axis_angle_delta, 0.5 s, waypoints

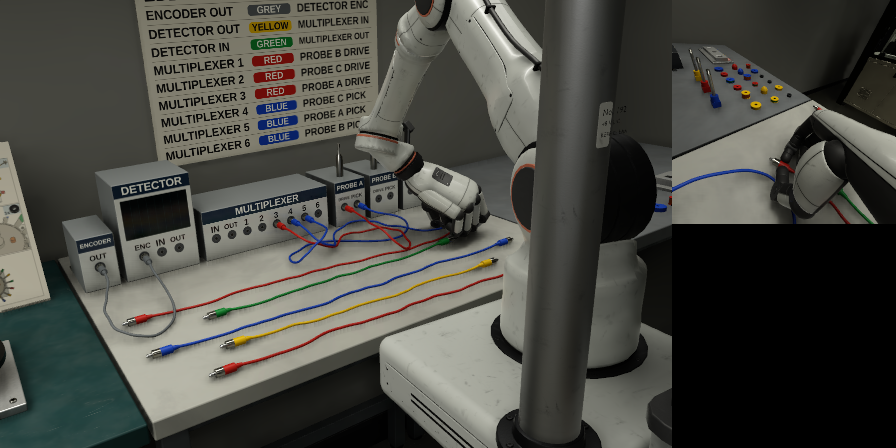R 619 -298 -3, 24 -33 -91, -81 -58 0, 0, tips 25 50 154, 26 78 156, 9 62 95, -14 58 85, -30 58 76. Base. Camera -376 525 482, 83 -44 -34, -48 -88 -4

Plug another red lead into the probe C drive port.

position: 0.1 -0.7 1.6; rotation: 0.00 0.98 0.17 0.3; gripper: 0.1; thumb: 0.0 0.9 -0.3; index: 0.1 -0.9 -0.4; middle: 0.0 0.2 -0.5; ring: -0.1 0.2 -0.5; little: 0.0 0.1 -0.3
